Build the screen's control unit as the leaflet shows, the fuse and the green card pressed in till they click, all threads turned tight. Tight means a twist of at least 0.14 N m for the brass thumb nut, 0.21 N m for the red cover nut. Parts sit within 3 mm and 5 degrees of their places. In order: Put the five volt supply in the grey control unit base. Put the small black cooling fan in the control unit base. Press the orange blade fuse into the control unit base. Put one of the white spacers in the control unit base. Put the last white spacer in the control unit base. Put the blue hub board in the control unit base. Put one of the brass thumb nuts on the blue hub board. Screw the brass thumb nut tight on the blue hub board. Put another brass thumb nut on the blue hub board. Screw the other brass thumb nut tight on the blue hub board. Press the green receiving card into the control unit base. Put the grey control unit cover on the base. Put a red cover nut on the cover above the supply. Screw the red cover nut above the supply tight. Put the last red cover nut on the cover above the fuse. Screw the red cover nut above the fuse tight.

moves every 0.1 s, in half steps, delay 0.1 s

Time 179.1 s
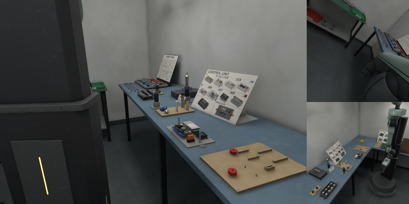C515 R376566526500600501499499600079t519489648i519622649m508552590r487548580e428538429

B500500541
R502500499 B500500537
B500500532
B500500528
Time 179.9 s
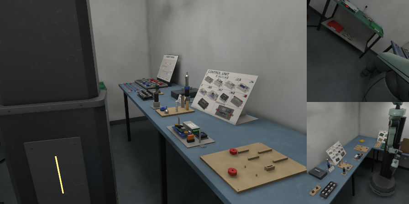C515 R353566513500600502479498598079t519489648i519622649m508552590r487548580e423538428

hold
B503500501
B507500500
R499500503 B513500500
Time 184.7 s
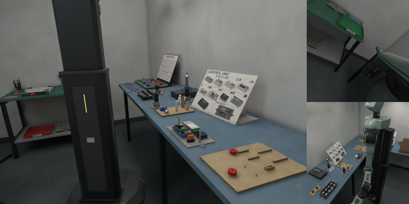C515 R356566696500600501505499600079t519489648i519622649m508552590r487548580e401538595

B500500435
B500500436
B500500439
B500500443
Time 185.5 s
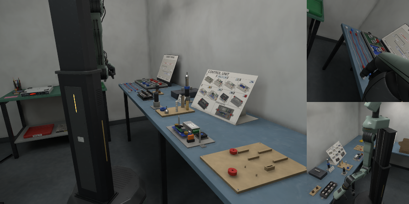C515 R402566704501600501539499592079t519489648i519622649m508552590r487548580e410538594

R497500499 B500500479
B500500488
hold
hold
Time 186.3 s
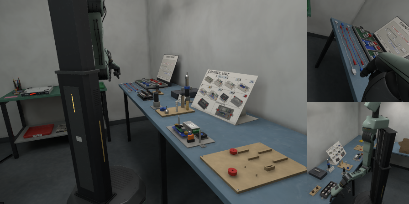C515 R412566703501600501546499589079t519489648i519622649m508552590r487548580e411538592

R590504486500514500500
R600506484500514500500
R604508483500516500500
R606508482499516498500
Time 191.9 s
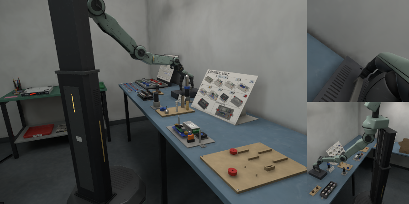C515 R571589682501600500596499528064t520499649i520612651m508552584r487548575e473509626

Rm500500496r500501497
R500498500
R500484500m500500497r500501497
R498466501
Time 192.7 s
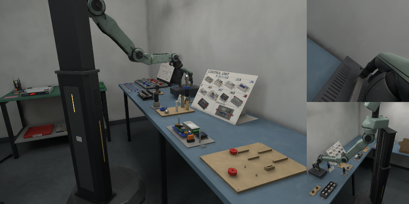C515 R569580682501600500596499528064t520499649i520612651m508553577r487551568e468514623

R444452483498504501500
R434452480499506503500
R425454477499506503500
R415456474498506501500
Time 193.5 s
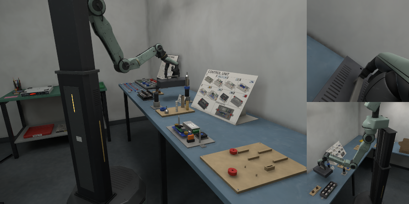C515 R537559672502600500598498519065t520499649i520612651m508554576r487552567e442530612

R404458466499510503500
R404458461499512503500
R407460452499514503500
R419462437499516504500
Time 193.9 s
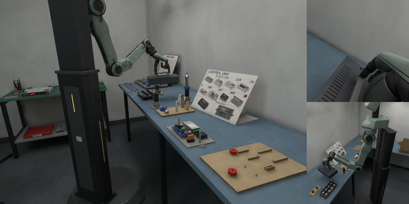C515 R515550664502600501599498511065t520499649i520612651m508554576r487552567e429535605

R435468421498520505500
R457476405497524503500
R478484393499528503500
R498490391499530503500
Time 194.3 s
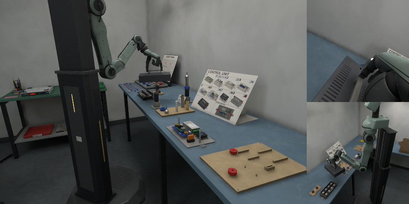C515 R500543644501600501600499494065t520499649i520612651m508554576r487552567e418538594

R513496390499530503500
R519500390498530501500
R520500387496530501500
R520500387496530501500
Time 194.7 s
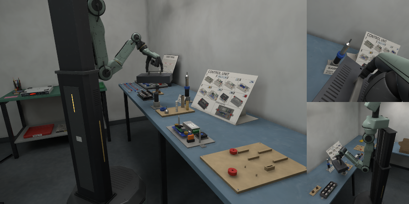C515 R502542623501600502597500475065t520499649i520612651m508554576r487552567e414538590

R522500387497530499500
R522498387497530499500
R521498389497530499500
R521500389497528499500
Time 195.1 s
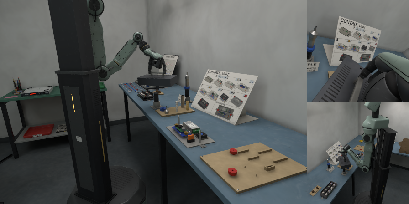C515 R506542599500600501589500454065t520499649i520612651m508554576r487552567e413538589

R522500387496530499500
R523500388496530499500
R525500388497528499500
R527502389498528501500
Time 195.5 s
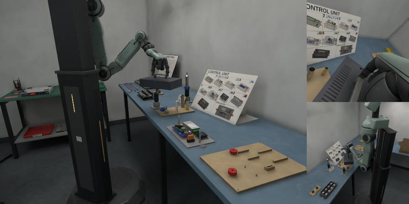C515 R511542575500600501577500436065t520499649i520612651m508554576r487552567e417538588

R527506389498526501500
R530508390496524499500
R534510389496524499500
R537512392497522499500
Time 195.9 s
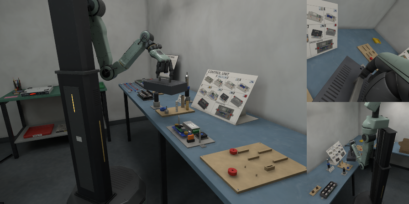C515 R516543551500600501564501423065t520499649i520612651m508554576r487552567e426537585

R539516393497520499500
R542518395497518499500
R542518395497518499500
R542518395496518499500
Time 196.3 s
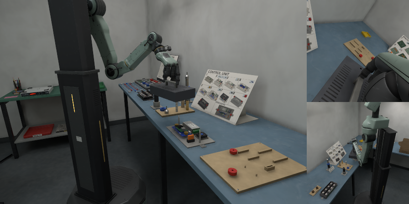C515 R525547528500600501552501414065t520499649i520612651m508554576r487552567e437534578

R542520395496518499500
R543524396497516499500
R541528399497516499500
R538540409497516497500
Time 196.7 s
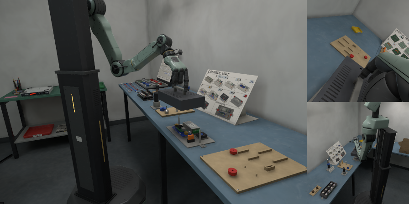C515 R534552506499600501540501409065t520499649i520612651m508554576r487552567e448529568

R533554419497512497500
R522558446497508499500
R509554476
R500536494
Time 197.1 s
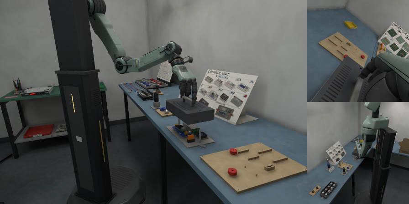C515 R541563489499600501532501405065t520499649i520612651m508554576r487552567e456524561

Rt502526501i501474501
R500500500
hold
hold
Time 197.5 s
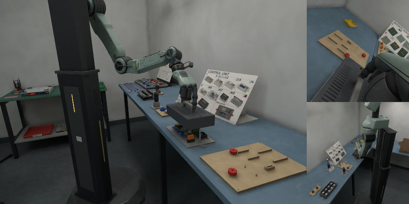C515 R541568488500600500532500405065t520499649i520612651m508554576r487552567e455524561

R500498500
R500502500
R498520501
R498536501498500501500
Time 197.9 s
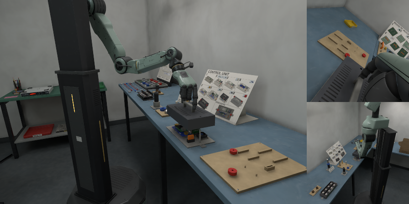C515 R541568488500600500532500405065t521499650i520612651m508554576r487552567e455524561

R500548500
R502548499
R500544500
R498532501
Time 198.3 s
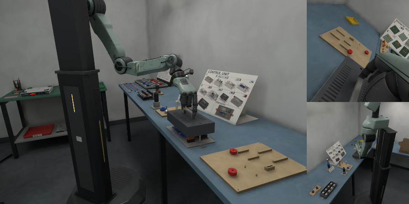C515 R541578488500600499532499405065t521499650i520612651m508554576r487552567e454525562

R498516501t500526500
hold
hold
hold
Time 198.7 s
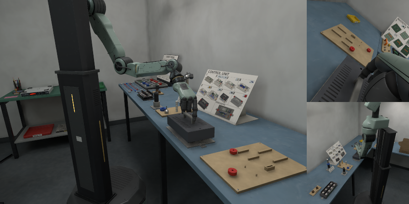C515 R541583488500600499532499405065t521500649i520612651m508554576r487552567e454525562

hold
R498500501
R498504501499498503500
R498508501
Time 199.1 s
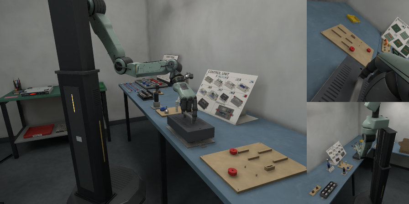C515 R541583488500600499532499405065t521500649i520612651m508554576r487552567e454525562

R500508500500500500500
R500508500
R500508500
R500510500
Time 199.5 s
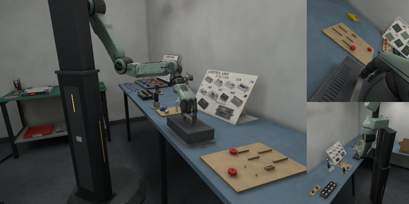C515 R541585488499600499532499405065t521500649i520612651m508554576r487552567e454525562

R500510500
R498506501
hold
R500498500t499525501
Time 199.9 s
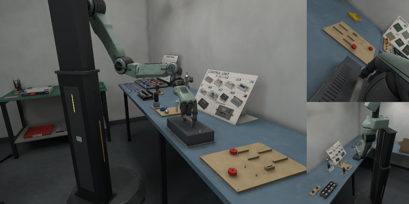C515 R541587488499600499532499405065t521500649i520612651m508554576r487552567e454525562

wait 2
R500500500t500514501i501486501
Rt501502500i500499500
Rt501500500i500501500
Rt501500500i500501500
Rt500500501
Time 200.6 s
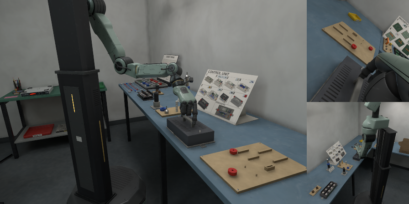C515 R541587488499600499532499405068t520497649i519614650m508554576r487552567e454525562

Rt500500501i500501500
Rt500497500i500504500
Rt500493499i500507499m500499506r500498505
Rt500492498i500506499m500498509r500499506
Rt500495499m500498509r500499506
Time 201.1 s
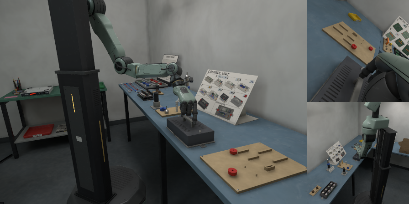C515 R541587488499600499532499405074t520494649i519619650m508554577r487551568e454525562

Rm500500507r500499507
Ri501501500m500500505
Rr500499505
Ri500501500
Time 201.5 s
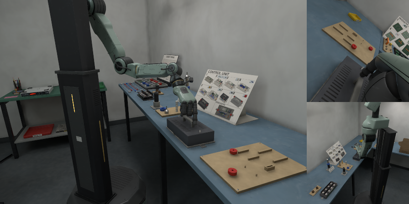C515 R541587488499600499532499405080t520489648i520623649m508552589r487549578e454525562

hold
hold
R498490501
R494472500
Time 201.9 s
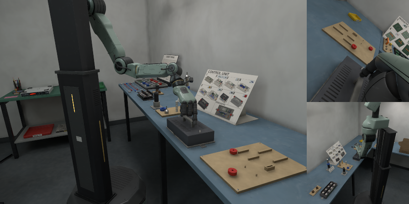C515 R541587488499600499532499405079t520489648i520622649m508552589r487549580e454525562

R490456497
R490448497
R491458499
R496480499
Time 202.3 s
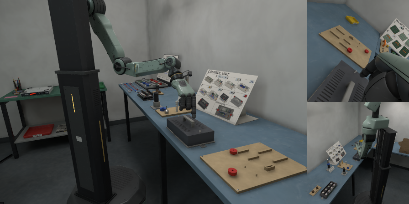C515 R539577488499600498532499405079t520489648i520622649m508552589r487549580e453526562

hold
hold
R481490513t500505501i500497501
R456478526t500509501i500493501
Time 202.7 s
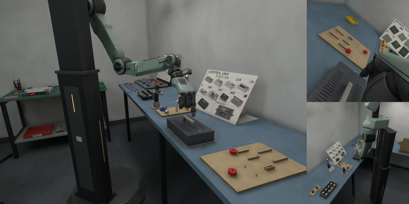C515 R538576488499600499532499405079t520489648i520622649m508552589r487549580e453526562

R435466539t500511500i500490500
R421460548t500511500i500490500
R415458553t500510499i500491499
R416458550t499510500i500491500
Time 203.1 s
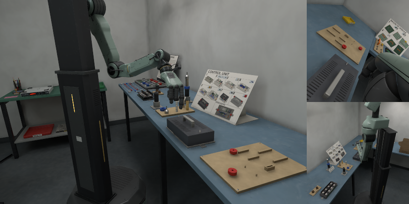C515 R521567498500600498532498405058t520504649i520608650m508552589r487549580e437533572

R428464544t500510500i500490500
R442474535t500511500i500490500
R469486519t500511500i500489500
R489496506t500510500i500489500
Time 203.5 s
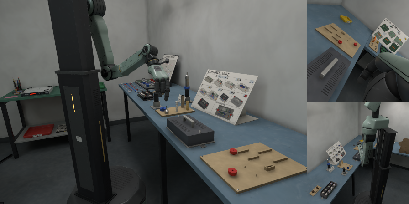C515 R509561505500600498532498405041t520515649i520597650m508552589r487549580e429536577

R500500500t500509500i500495500
Rt500502500i500495500
Rt500502500i500497500
Rt500499500i500498500 B500500503
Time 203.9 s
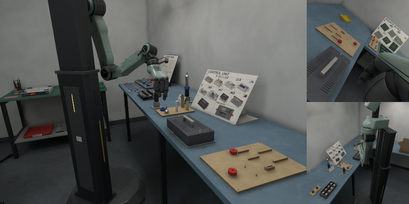C515 R509561506499600498532499405028t520523649i520589650m508552589r487549580e428536577

Rt501508499i501492499m500500499r500500498 B500500510
Rt500501500i500499500m499500500r500499500 B500500521
R501500502t500503500i500497500 B500500531
Rt499499500i499503500r500500501 B500500540
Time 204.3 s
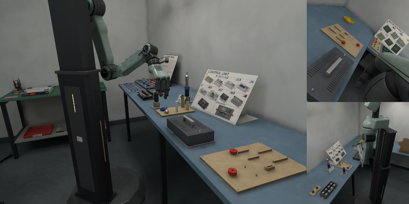C515 R512561510499600499536499407022t520527648i520584650m508552589r487548579e428536578

Rm500500501 B500500547
R501500502 B500500554
B500500559
B500500562
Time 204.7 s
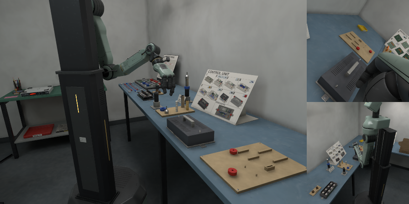C515 R519561528499600498550499413024t519526648i520586650m508552590r487548580e427536582

B500500563
B500500563
B500500561
B500500558
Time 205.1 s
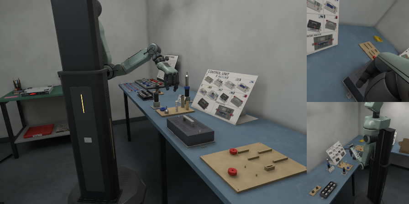C515 R526561551500600498565499424024t519526648i520586650m508552590r487548580e424536586

B500500553
B500500545
B500500537
B500500528
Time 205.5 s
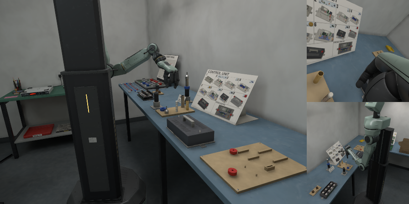C515 R527561570500600498576499435024t519526648i520586650m508552590r487548580e422536590

R499500498 B500500519
B500500509
B498500502
R499500498 B493500499
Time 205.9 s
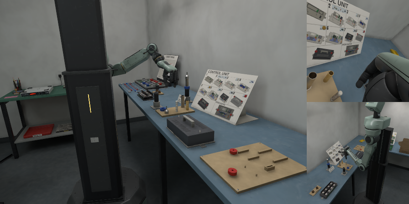C515 R527561576500600498579499439024t519526648i520586650m508552590r487548580e420536591

B486500499
B480500499
B475500500
B469500500
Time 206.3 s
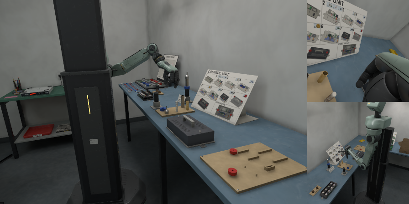C515 R527561569500600498579499439024t519526648i520586650m508552590r487548580e421536585

B463500500
B458500500
B454500500
B450500500
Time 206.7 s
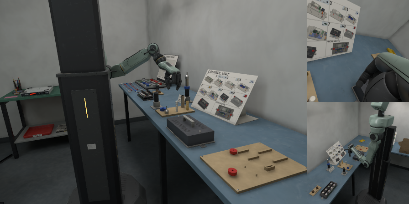C515 R529561550500600498579499439024t519526648i520586650m508552590r487548580e422536565

B447500500
B443500500
B440500500
B438500500
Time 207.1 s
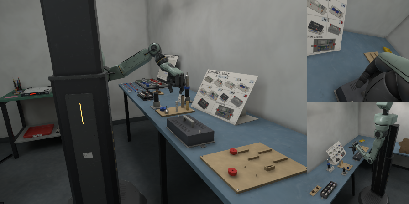C515 R531561528500600498579499439024t519526648i520586650m508552590r487548580e424536547

B437500500
B436500500
B435500500
B436500500
